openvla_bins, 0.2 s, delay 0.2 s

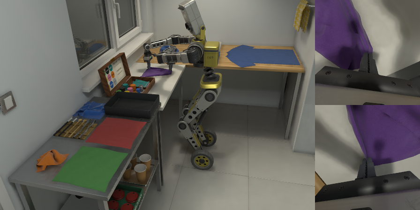R -80 -366 2642, 10 88 46, -33 47 -82, 2. L 122 -339 2569, -6 79 61, 82 -31 48, 2. Base. Camera 959, -5 -88 -48

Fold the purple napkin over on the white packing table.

125 113 115 128 131 130 7 124 114 113 127 130 129 4 128 128 128
